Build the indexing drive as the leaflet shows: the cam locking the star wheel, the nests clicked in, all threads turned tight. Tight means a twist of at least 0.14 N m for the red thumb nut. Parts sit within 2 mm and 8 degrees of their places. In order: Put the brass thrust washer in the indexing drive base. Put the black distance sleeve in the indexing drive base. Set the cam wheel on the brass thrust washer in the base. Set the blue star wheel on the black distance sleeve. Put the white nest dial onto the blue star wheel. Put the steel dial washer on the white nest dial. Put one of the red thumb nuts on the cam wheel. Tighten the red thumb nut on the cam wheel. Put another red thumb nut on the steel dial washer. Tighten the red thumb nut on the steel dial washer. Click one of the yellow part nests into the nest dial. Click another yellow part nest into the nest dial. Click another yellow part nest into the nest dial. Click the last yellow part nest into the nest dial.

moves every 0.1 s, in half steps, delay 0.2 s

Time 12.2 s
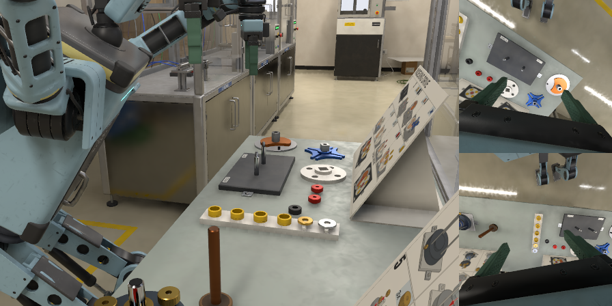C518 R491520452500600500496500600110e440480396 L519537543500600499495501600110e481502608

hold
B500501500
B501505500
B502509500
B503514500
B504518501
B505523501
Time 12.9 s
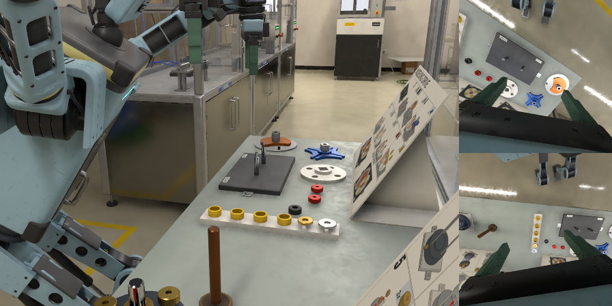C518 R492520455500600500496500600110e441480399 L520537546500600499495501600110e482502612

B506526500
B507529500
B507532501
B508534501
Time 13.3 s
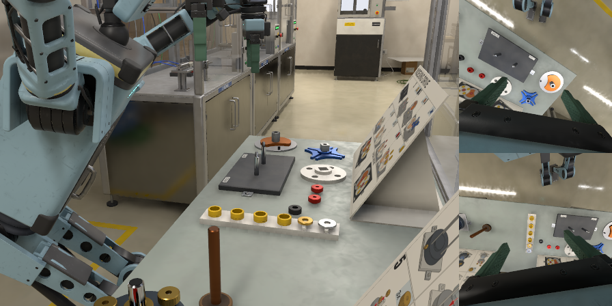C518 R493520464500600500496500600110e443480407 L521537555500600499495501600110e483502620

B508536500
B508537500
B508537501
B508537501
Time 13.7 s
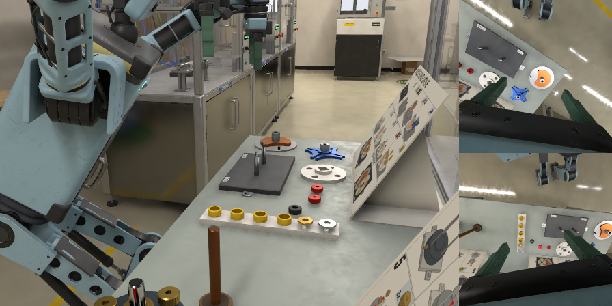C518 R496520481500600500495500600110e446480427 L524537572500600499495501600110e486502639

B508536501
B508535501
B508533501
B507531500
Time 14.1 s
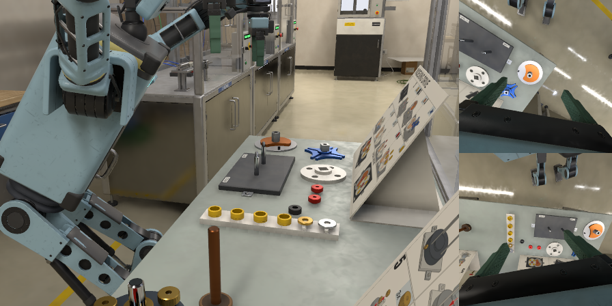C518 R499520498500600500495500600110e449480443 L527537589500600499495501600110e489502655

B506528500
B505524500
B505521501
B504517501
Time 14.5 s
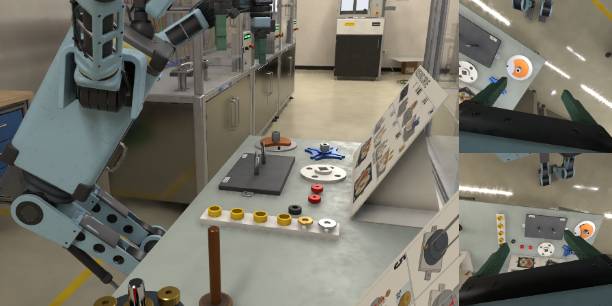C518 R501520510500600500495500600110e451480453 L529537601500600499495501600110e491502665

B503512500
B502508500
hold
hold
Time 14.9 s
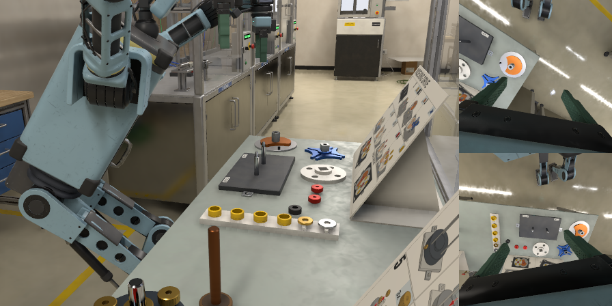C518 R503520518500600500495500600110e453479461 L530538609500600499495501600110e492502674

hold
hold
hold
hold
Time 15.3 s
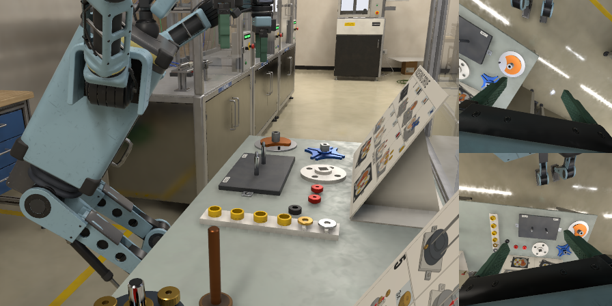C518 R503520518500600500495500600110e453480461 L530537609500600499495501600110e492502674

E493499
E471497
E443494
E422492
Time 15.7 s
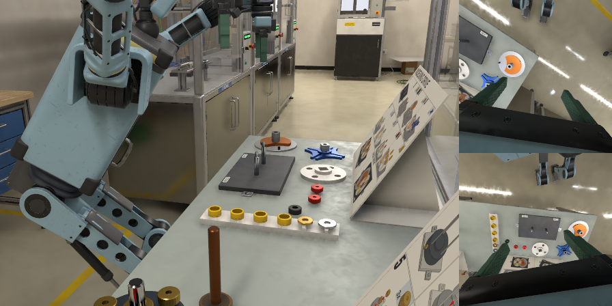C518 R503520518500600500495500600110e453480461 L530537609500600499495501600110e492502674

E422492
E443495
hold
hold
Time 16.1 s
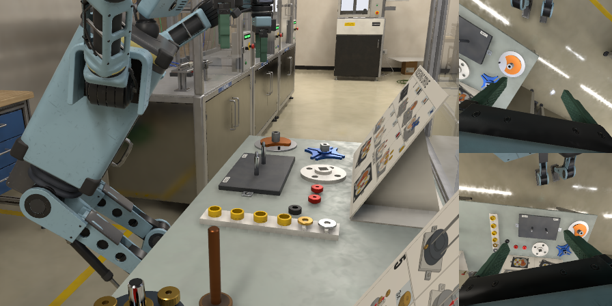C518 R503520518500600500495500600110e453480461 L530537610500600499495501600110e492502674

hold
hold
hold
hold
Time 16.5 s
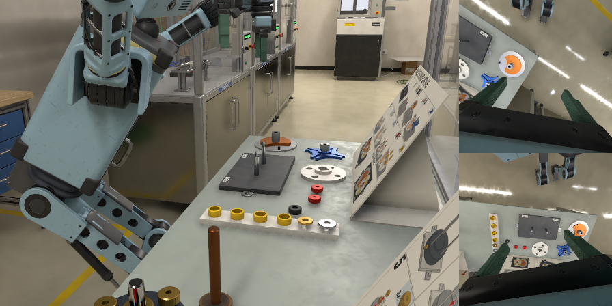C518 R503520518500600500495500600110e453480461 L530537610500600499495501600110e492502674

hold
R501500498
R503498491501502498500
R509494481501506496500
R512492469503508495500e483506486
R516490456504512493500e476510482
R517488445503514491500e472516475
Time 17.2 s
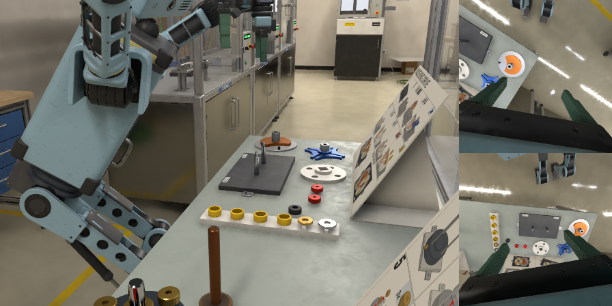C518 R504519516502600501497499600110e452480460 L530537610500600499495501600110e492502674

R517490432503516491500e470522471
R520490421505518488500e467528466
R521492410507520488500e466534462
R517498403507522489500e466540462
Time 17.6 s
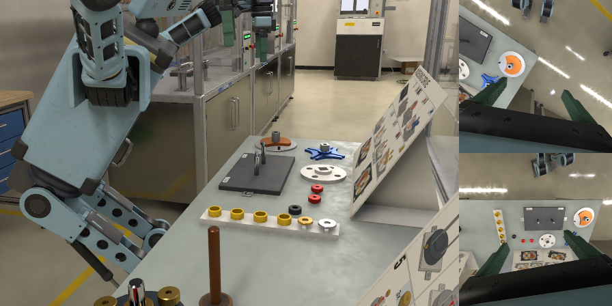C518 R507517504508600503507496600110e446484455 L530537610500600499495501600110e492502674

R514506395507524489500e465548460
R513514390507524489500e467554460
R510524386508524491500e471558461
R508536389509522495500e476566461
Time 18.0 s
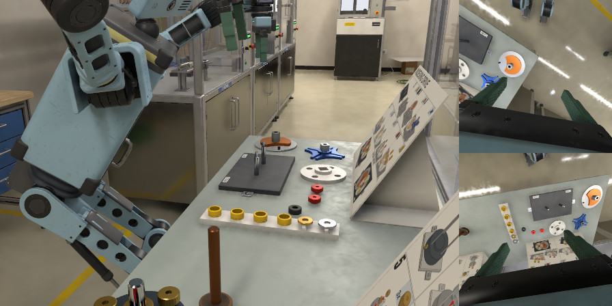C518 R511517480518598508525488596110e437496444 L530537610500600499495501600110e492502674

R509548393510520497500e485570465
R509560399508518500500e492574467
R512572409507516502500e500576471
R516578422507514502500
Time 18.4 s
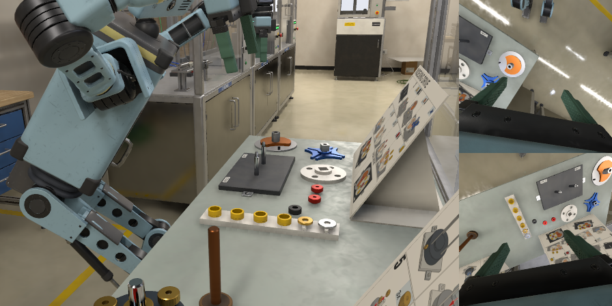C518 R513526456523597512539480590110e433512436 L530537609500600499495501600110e492502674

R520586435506510505500
R524588449504506507500e525568486
R529588464503502510500e539566490
R535586477499500511500e546562494
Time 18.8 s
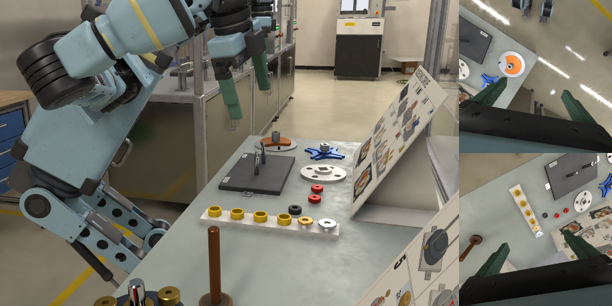C518 R516544440522596515547476585110e437528432 L530537609500600499495501600110e492502674

R538582488497498511500
R539572499497496509500e551550503
R542564506495494510500e550538508 Le499496498
R541556511492492509500e553532511
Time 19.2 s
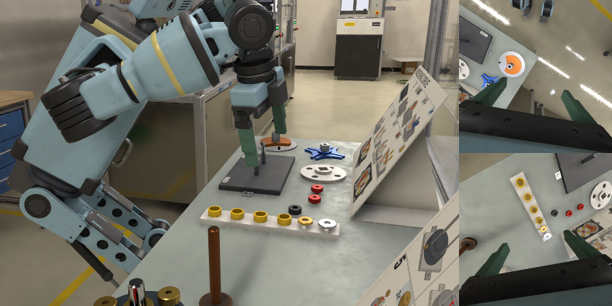C518 R524562436514598516548480585110e447540432 L530537610500600499495501600110e492502674

R544548516490490509500e558526514
R541540519490490507500e550516514
R536530516489492505500e539510513
R531524514489492505500e538508514
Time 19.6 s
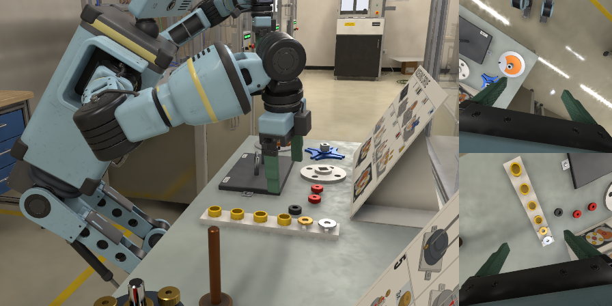C518 R533574439506599511544488589110e458546434 L530537609500600499495501600110e492501674

R527516513491492505500e533506513
R523512514491494505500e529504512
R518508511492496502500e524500510
R514504506494496502500e512500507
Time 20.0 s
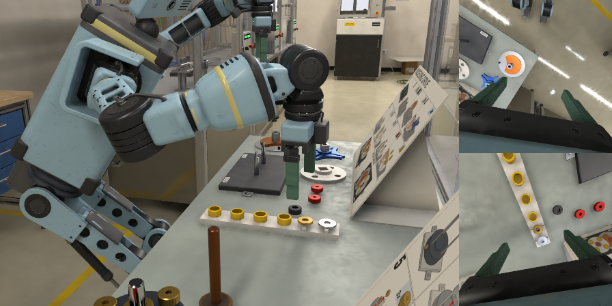C518 R539578442502600504539495592110e464547436 L530537610500600499495501600110e492502674

R507502504
R502502501
hold
R500500500
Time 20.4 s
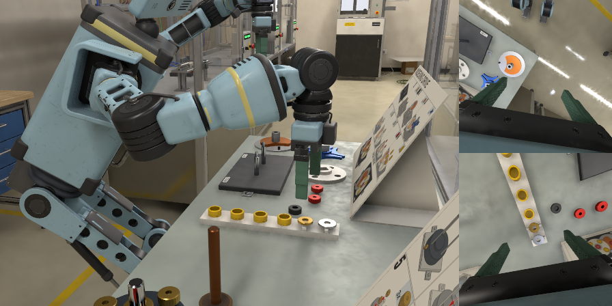C518 R542579443500600500536500593110e468547438 L530537610500600499495501600110e492502674

hold
R500500500500500500460
R502510499500500500460
R502524499499500498460
R500536500499500498460
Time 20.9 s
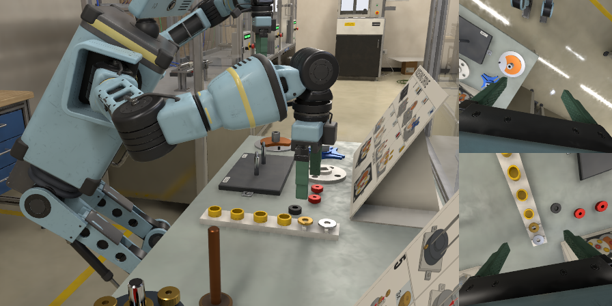C518 R542580443500600500536500593095e468547438 L530537610500600499495501600110e492502674

R499538498500500500462
R500530500
R500518500
R500508500
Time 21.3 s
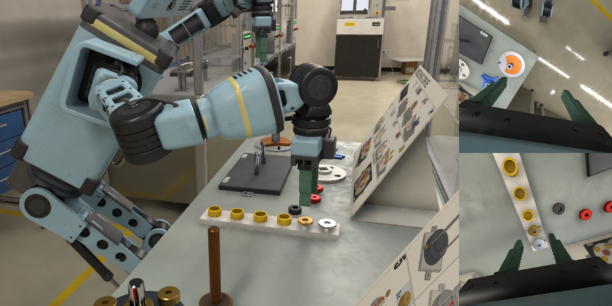C518 R542587443500600500536500593044e467549438 L530537609500600499495501600110e492502674

hold
hold
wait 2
R498516499
R496530499
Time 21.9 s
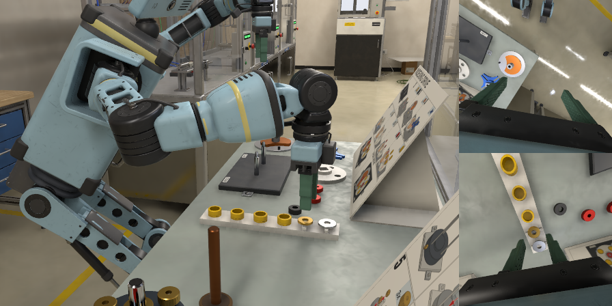C518 R542589443500600500536500593042e467549438 L530537610500600499495501600110e492502674

R496534499
R496532499
R496526499
R498520499
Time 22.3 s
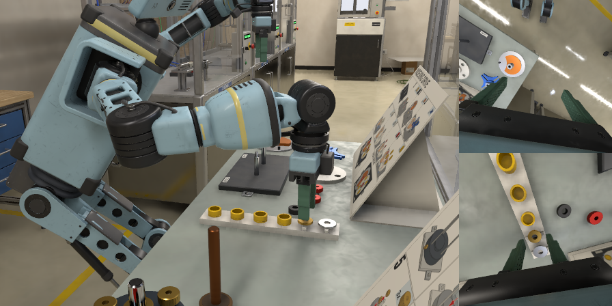C518 R541594443500600500536500593042e465550437 L530537609500600499495501600110e492502674

R500510500
hold
hold
R500500500500498500476
